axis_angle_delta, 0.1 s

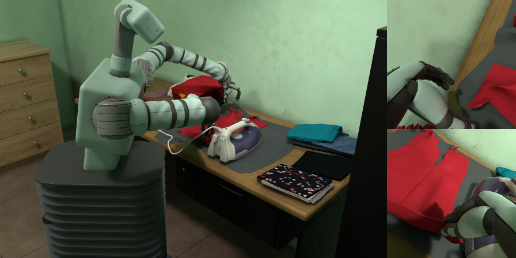R 352 285 53, -16 14 -98, 86 50 -7, 0, tips 12 36 105, 19 44 106, 4 40 105. L 491 669 75, -11 18 -98, -86 -50 0, 63, tips 13 -1 105, 17 -77 106, 3 -77 105. Camera 331 -1213 788, -2 91 -42, 100 2 -1

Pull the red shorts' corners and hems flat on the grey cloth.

right position: 0.0 0.0 0.0; rotation: -0.35 -0.32 -0.88 0.1; thumb: 0.7 4.4 -3.1; index: -0.5 -3.2 -2.0; middle: 0.1 -1.2 -0.8
left position: -0.1 -0.1 -0.1; rotation: -0.09 -0.03 -1.00 5.5; gripper: 4.7; thumb: 0.0 -0.9 0.0; index: 0.0 0.9 0.0; middle: 0.0 0.4 0.1
